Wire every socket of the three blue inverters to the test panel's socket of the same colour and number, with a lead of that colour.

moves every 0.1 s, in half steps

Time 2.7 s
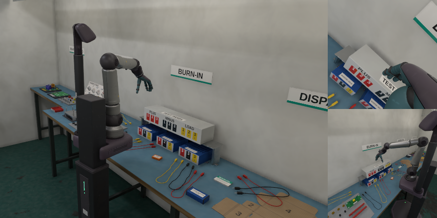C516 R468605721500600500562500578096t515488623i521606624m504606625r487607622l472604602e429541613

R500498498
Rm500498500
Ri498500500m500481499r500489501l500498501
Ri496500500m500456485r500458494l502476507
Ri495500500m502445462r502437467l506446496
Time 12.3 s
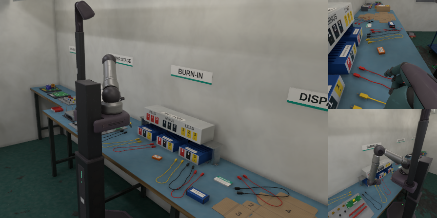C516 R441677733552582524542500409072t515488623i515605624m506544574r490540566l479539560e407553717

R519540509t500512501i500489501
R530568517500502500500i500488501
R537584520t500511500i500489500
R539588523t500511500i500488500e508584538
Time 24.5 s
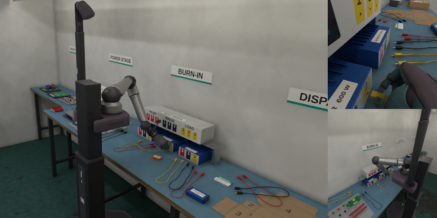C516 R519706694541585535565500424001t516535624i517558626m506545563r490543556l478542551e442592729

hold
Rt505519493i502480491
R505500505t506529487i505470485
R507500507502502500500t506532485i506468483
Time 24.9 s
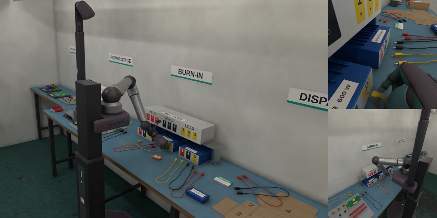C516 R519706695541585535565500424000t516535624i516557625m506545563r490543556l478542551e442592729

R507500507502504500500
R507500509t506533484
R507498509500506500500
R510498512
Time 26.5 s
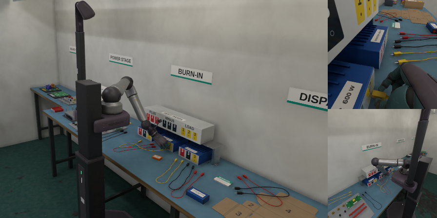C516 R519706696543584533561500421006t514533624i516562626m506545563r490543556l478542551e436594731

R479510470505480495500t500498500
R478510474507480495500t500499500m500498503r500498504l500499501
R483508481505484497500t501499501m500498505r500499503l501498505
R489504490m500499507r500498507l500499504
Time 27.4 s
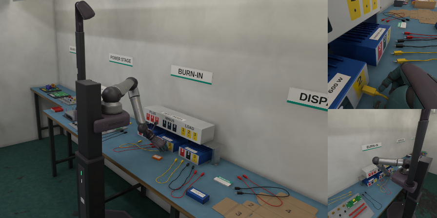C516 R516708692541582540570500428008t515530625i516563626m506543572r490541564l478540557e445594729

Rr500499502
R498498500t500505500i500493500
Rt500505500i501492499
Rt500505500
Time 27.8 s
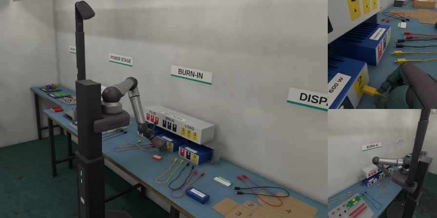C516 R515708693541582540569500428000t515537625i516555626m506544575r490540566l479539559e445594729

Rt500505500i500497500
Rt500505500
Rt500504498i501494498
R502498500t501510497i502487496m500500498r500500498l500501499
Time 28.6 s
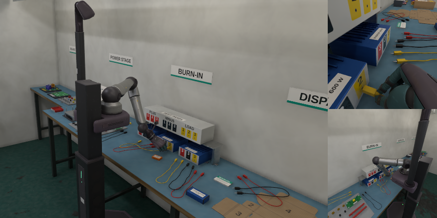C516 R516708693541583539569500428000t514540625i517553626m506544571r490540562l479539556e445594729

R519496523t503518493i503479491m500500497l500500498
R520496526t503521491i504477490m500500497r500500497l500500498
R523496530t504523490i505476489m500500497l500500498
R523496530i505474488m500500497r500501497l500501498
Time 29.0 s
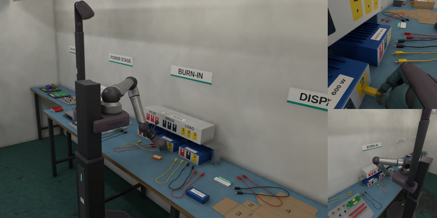C516 R517708694541583539568500427000t512542623i516554626m506544567r491540559l479539553e445594729

R520496528m500500497l500501498
Rm500500497r499501498
hold
hold
R511494520t505518493i504477490m500501500r500501500l500501500
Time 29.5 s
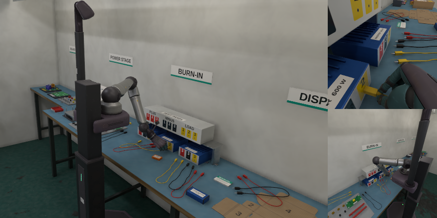C516 R517708694541583538568500427000t512543623i516554626m506544563r490541557l479540552e445594729

R504494513t504504498i502491496m500500504r500500503l500500502e491498503
R497494508t504489501i500507499m500501507r500502505l500499505
R492494501t503483501i499513499m500501507r500499507
Rt502482501i499513498m500499506
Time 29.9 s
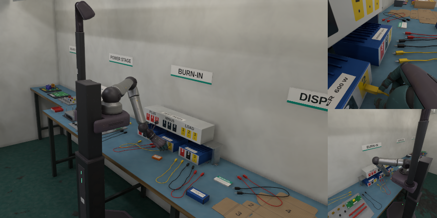C516 R516707695541582540569500428008t515531624i515564626m507545571r490541563l478539556e444594729

R495494493t500490501i499510499m500499504r500500502l500500502
R488480484t500497500i500504499m500499503r500500502
R478458474i500500501l500500502
R455438464500502500500i500498501
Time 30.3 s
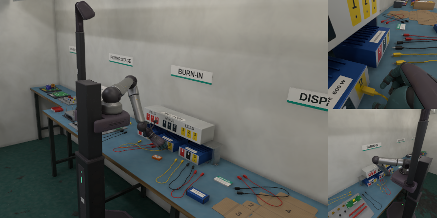C516 R514703692541582540569500428016t515525624i515570625m507544574r490541566l478539558e444591729

R435432465500506500500i500498501l501500501e455438501
R421446485500516500500i500498500l501500501e410448506
R417464515500524500500
R417480537500530500500
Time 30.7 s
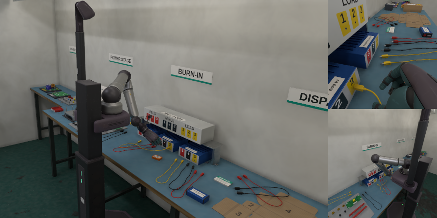C516 R502695691545582536562500422016t515525624i515568626m507544574r490541566l479539559e432582730

R423492548500528500500e351482492
R433500552502526500500e423468487
R443504550502524502500e510446487
R448508546502526502500e567440489
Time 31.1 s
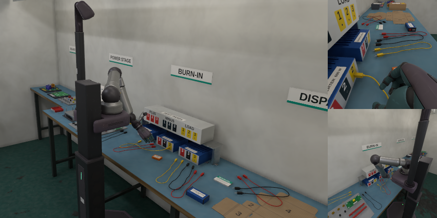C516 R491695699550581529550500414016t515525624i515568626m507544574r490541566l479539559e415577728

R451516553500530502500e582454491
R456526558500530500500e576482496
R474536548500524500500e556512503
R493538531e535526508
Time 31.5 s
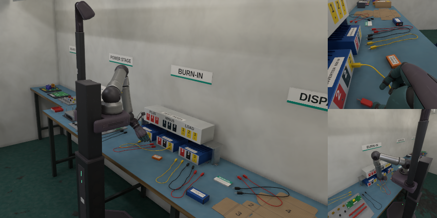C516 R485699708554582521536500407016t515525624i515568626m507544574r490541566l479539559e428572727

R502528514500506502500
hold
hold
hold
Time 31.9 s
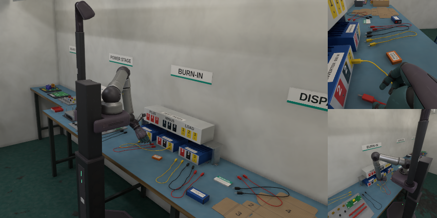C516 R485702709553582520535500406016t515525624i515568626m507544574r490541566l479539559e430575728

R518510503t500502500i500498500
R533522509500500498500t500503499i500496499
R541538511t501510498i501489497m500500498r500500498l500500498
R537546510t500503499i500496499m499500500r500499500l500499500
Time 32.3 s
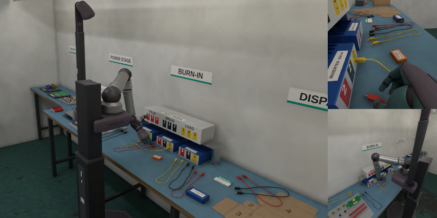C516 R490706711554582520535500406006t515531623i516561624m507544573r490541565l479539558e433578729

R524544504t501509498i501491498m500500498r500500498l500500499
R512536502500500500500t499495502i499505502m500500501r500500501l500500501
R504522499t499495502
Ri499508502
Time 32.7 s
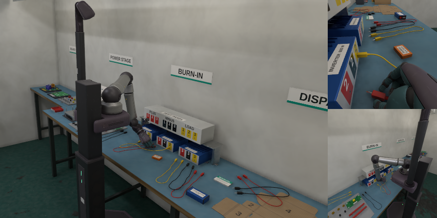C516 R492712712554582520535500406010t515529624i515564625m506544574r490540566l478539559e436585730

Rt500498500i500503500
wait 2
Rt499498500
Rt499504500i500496500
R500496498
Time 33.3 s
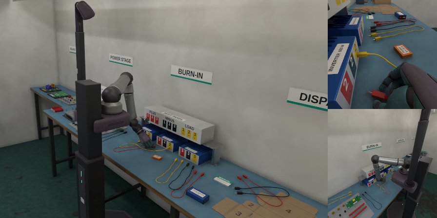C516 R492712712554582520535500406009t516529624i515564625m506544574r490540566l478539559e436585730

hold
Rt499504500i500496500
Rt500503500i500496500
Rt500503500i500496500
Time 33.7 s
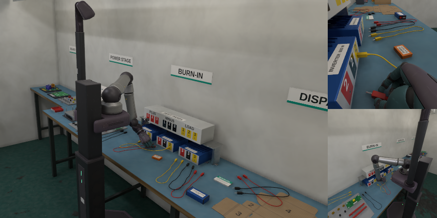C516 R492711712554582520535500406003t515534624i516560626m506544574r490540566l478539559e436585730

R498490498i500501500
R498476498t501505498i501494498m500500499
R498462498t501511496i502488495m500500497r500500497l501500497
R500454498t502515495i503483494e497456491
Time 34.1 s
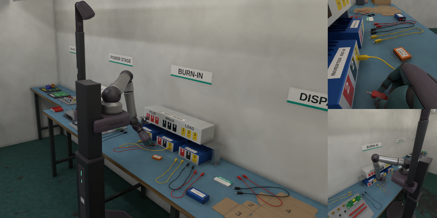C516 R492708712554582520535500406001t515535624i516558625m507544572r490540564l479539558e436582729

R501458496t502515495m500500497r500500497e497460491
Rm500500497r500500497l501501498e495474495
Rm500500497l501501498
R500496498m500500497r500500497l500500498
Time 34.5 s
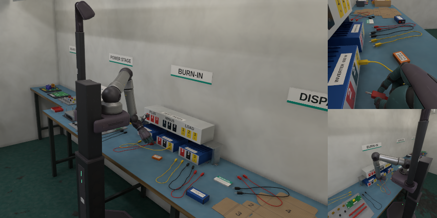C516 R492703711554582520535500406001t515535624i516558625m507544569r490540561l479540555e435577728

Rm500500497r500500497l500500498
hold
R499496496m500500497r500501497l500501498
R495482491500494502500
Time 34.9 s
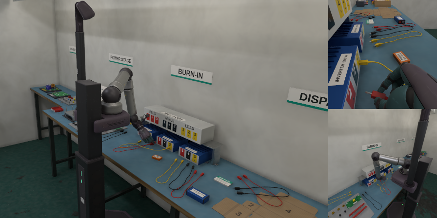C516 R492703711554582520535500406001t515535624i516558625m507544565r490541558l479540553e435577728

R490468484499484504500m500500497l500501498
R491468478497468506500
R494484477497456508500t502516495m500501498r499501499l500501499
R503508484494452509500e411534510
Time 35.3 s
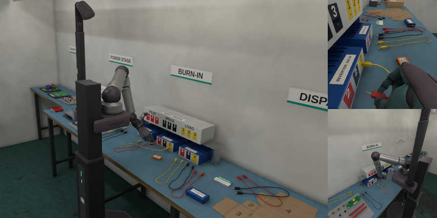C516 R490699709547584528551500414001t515535624i516558625m507545563r490542556l478542551e428574728

R511526494494456509500e419562511
R521536507495470505500
R528536517
R531526523500494500500
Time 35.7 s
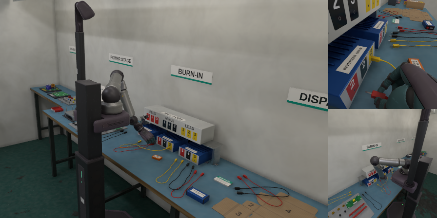C516 R493705711539586533565500424001t515535624i516558625m507545562r490542556l478542551e419583730

R527514523
R518506515
hold
hold
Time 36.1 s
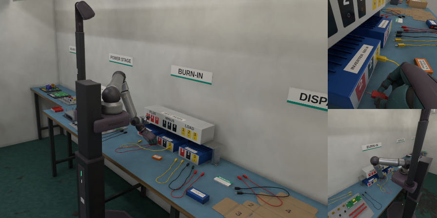C516 R496706714539586533565500424001t515536624i516558625m507545562r490542556l478542551e422584730

R500498498
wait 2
R504498501
R506498503500498502500
R510498504
R510498504
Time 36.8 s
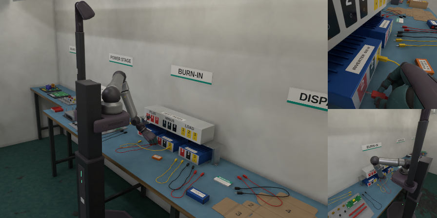C516 R497706714538586533566500425001t515536624i516558625m507545562r490542556l478542551e423584730

R509498506500500500500
R509498506
R509498506
R509498506
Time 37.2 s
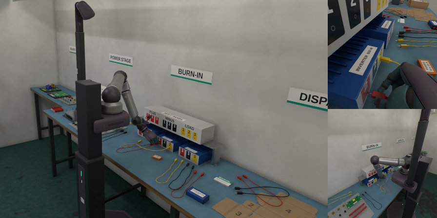C516 R499706715538586533566500425001t515536624i516558625m507545562r490542556l478542551e425583730

R507498505
R507500505
Rt504515494r500501499
hold
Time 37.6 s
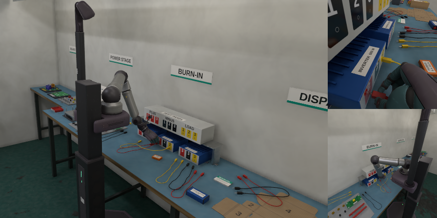C516 R500706716538586533566500425001t514536624i516558625m507545562r490542556l478542551e426583730

hold
hold
R502498500t504518493i503482492
R502498502500502500500t505529487i505472486m500500501r500500501
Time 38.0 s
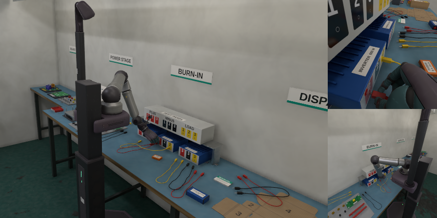C516 R500706716538586533566500425001t515536623i516558625m507545562r490543556l478542551e426583730

R504498503t506531485i506470484
R505500505500504500500t506532485i506470484r500501500
R505500507502504500500
R507500509502506500500m500500499
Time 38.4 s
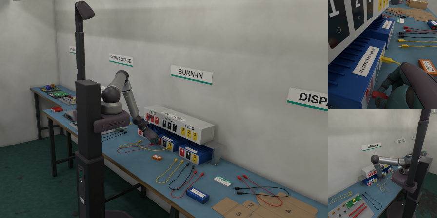C516 R500706717539586532564500423000t514536623i516558625m507545563r490543556l478542551e428582730

R508498511502506500500
R510498512500506498500
R510500514500506498500
R510500514500506498500
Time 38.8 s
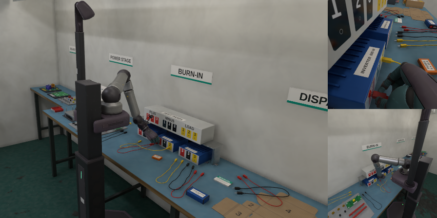C516 R501706718540586531561500421000t514537623i516558625m507545562r490543556l478542551e432581729

R510498514502506500500
R510498514502504500500
R510498514
hold
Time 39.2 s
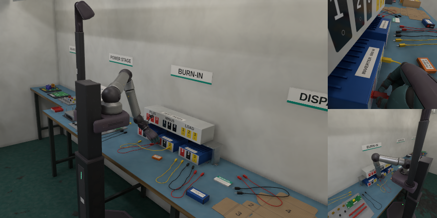C516 R501706718541586529559500419000t512538623i516559625m507545562r490543556l478542551e435580729

hold
Rt511529485i507468483
R508500511
hold
R507500509t506515494i503483493
R503500505t500500501i500499500
R500500502t500498500i500502500
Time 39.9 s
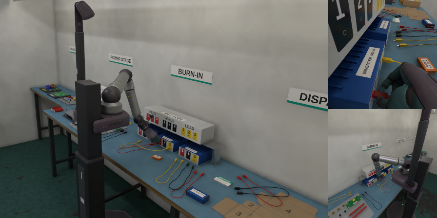C516 R501706719541586530559500419000t511538623i516560625m507545562r490543556l478542551e435580729

R495500495t501495500i500503499
R491500492500500500500t502490500i500507499m500500502r500499502l500499501
Rt502490501i499507500m500497504r500498506l501497503
R492488489t502493501m500499507r500499504l500499504
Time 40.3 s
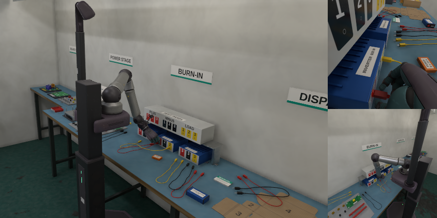C516 R501706719541586530559500419012t513529623i515567625m507544564r490542558l478541552e434580729

R486470484t502497501i500501500r500497504l500499503e478474496
R476446472i500499500m499500506r500498504l500501504
R462426459m499500505r500499505l501499504
R469424440500498500500m500499503l501499504
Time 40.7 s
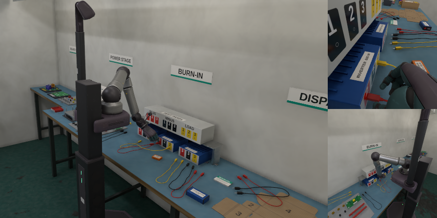C516 R497699715541586530559500419015t514526624i515569625m506543572r490540564l478540557e429574728

R492436422502494498500m500500502
R521454408500490498500m500501502e456504499
R542472403500488498500e524508502
R554484407500488498500e596498497
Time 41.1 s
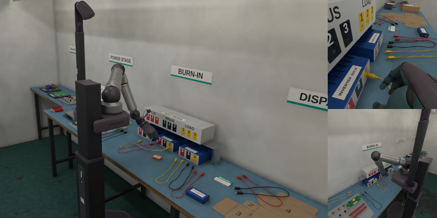C516 R498690702541586532563499422015t514526624i515568625m506543574r490540566l479539559e422570727

R564494407502488498500
R572500404504484499500
R577500399504482499500
R582500396504480499500
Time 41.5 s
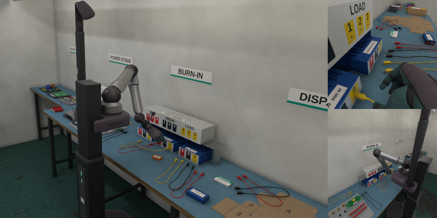C516 R510689687539585536569499427015t514526624i515568625m506544574r490540566l479539559e449571723

R582500394502480498500e662526437
R583500390502482498500e650532427
R583500390502482498500e637534419
R583500390504482499500e628532409
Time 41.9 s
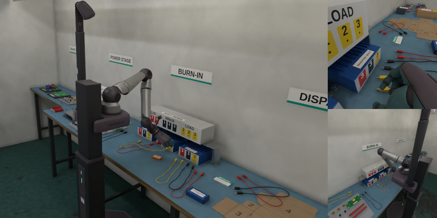C516 R524689669536584541576500435015t514526624i515568625m506544574r490540566l479539559e475575712

R585500390504482499500e617530402
R585500390502482498500e604530399
R584506394502482498500e591534401
R583514402502482498500e578544405
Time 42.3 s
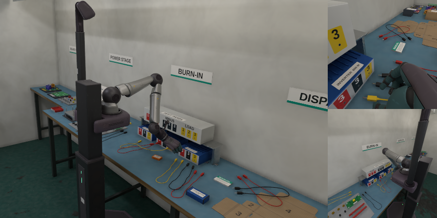C516 R538690652532583546582500443015t514526624i515568625m506544574r490540566l479539559e493580696

R574530419502484498500e564552417
R564546445502488498500
R547556471500492498500
R532554493
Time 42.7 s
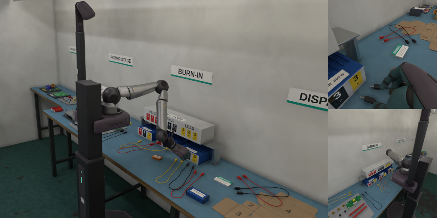C516 R549696641528582550587501450015t514526624i515568625m506544574r490540566l479539559e503589683

R516542503
R505524505
hold
hold
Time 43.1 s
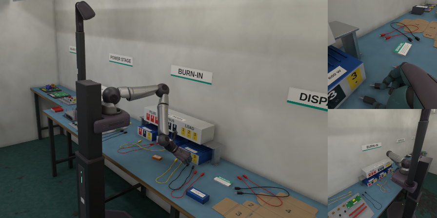C516 R551702642528582550587500451015t514526624i515568625m506544574r490540566l479539559e504594682

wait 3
R498498502
hold
hold
R504510515502498500500t501504499i501496499
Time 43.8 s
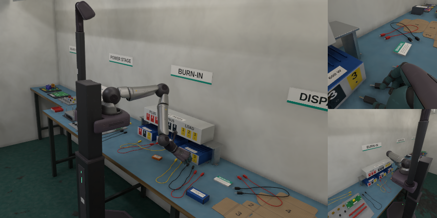C516 R551702642528582549587500450015t514526624i515568625m506544574r490540566l479539559e504594682

R508524528t502514496i502486496m500500498r500500498l500501498
R511538532t501506499i501495499m500500499r500500499l500501500
R509546530500498500500t502515496i502486496m500500497r500500498l500500498
R507542517t499493502i499507502m500500501r500500501l500499501e497538506
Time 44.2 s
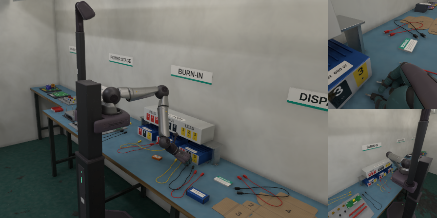C516 R553708647527582550587501452000t516539621i517556622m506544572r490540564l479539558e503597683

R503536509t500504499i500496499m500500499r500500499l501500500e497536504
R500522502t499489503i498510503m500500502r500500502l500500502
Ri498508502r500500501
R496508501500500500500t499492502i498510503l500500501
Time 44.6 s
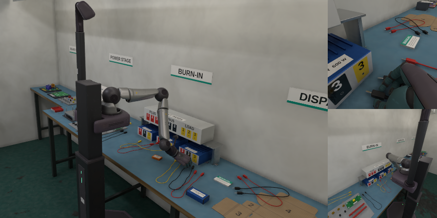C516 R554712647527582550588500452009t516530624i515564625m506544574r490540566l478539560e503601684

Ri499503501
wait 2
R498498500t500505500i501495500
R498496500i501494500
Rt500505500i501494500
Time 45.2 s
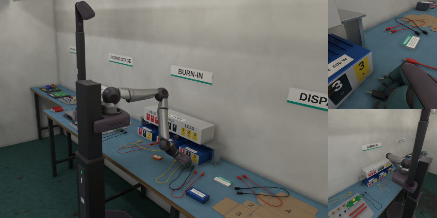C516 R553712647528582550588500452007t515531624i516562626m506544574r490540566l479539560e503601684

Rt499504500i500494500
Rt499504500i500494500
R500494498t500501500i500496500
R498482498t501506498i501492497m500500499r500500499l500500499
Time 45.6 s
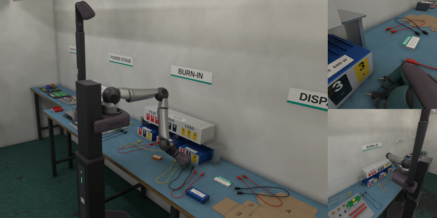C516 R553711647528582550588500452003t515533625i516559627m506544574r490540566l479539560e503601684

R498468500t502513495i503487494m500500497r500500497l500500497
R498456500t502518493i503483492l501500497
R498454500i503484494m500500497r500500497
R500464498m500500497r500500497l501501498
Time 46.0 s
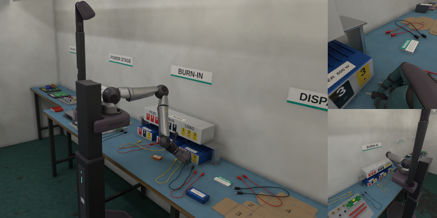C516 R554705648528582550588500452001t515535624i516557625m506544571r490540563l479539557e503596684

Rm500500497l501500498
Rt502516495i502483493m500500497r500500497l500500498
Ri502482493m500500497r500500497l500500498
hold
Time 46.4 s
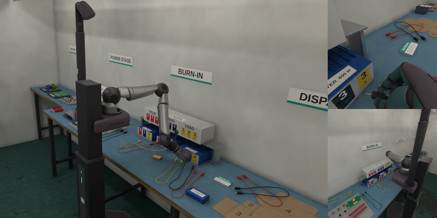C516 R554703647528582550588500452001t515535624i516557626m506544567r490540560l479540554e503593684

Ri503483493m500500497r500501498l500501498
R492490501500504500500e494494509
R480474501500512500500m500500497r500501498l500501498e486476522
R466466509500524500500e473466540
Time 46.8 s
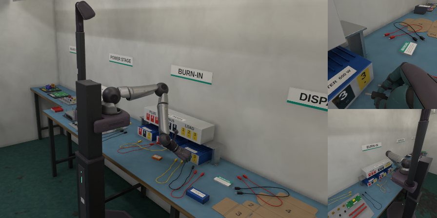C516 R553702647529582550586500450001t515535624i516557625m507544564r490541557l479541552e502592686

R452472519498540502500e455460564
R448494530497550504500m500501499r499502499l500501499e442472580
R455516539497554504500
R473532544497544504500
